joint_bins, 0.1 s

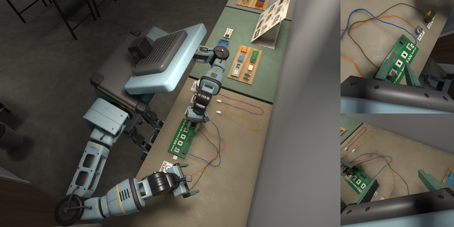R joints 94 83 -70 130 -93 49 3, 453 -277 209, 48 48 -74, 70 -71 0, 110. L joints 100 32 -88 124 -101 61 28, 357 -12 123, -4 -51 -86, -89 -38 27, 40. Torso joints 434. Base. Camera 456 -445 1081, -23 43 -87, 90 43 -3

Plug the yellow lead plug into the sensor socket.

128 128 128 128 128 128 128 255 132 130 129 124 137 137 132 92 128 128 128 128
